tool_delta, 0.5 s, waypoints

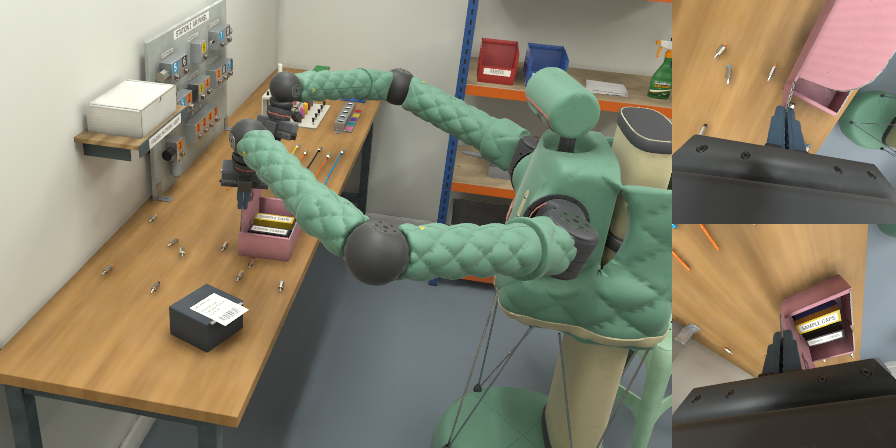R -137 821 1922, -18 95 -26, 92 7 -39, 2. L -179 819 1644, -9 95 30, 99 7 10, 2. Base. Camera 990, 3 46 89, 100 -6 0

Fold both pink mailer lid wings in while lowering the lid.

R495518502514499540498 L504519502514501460498 B500500500
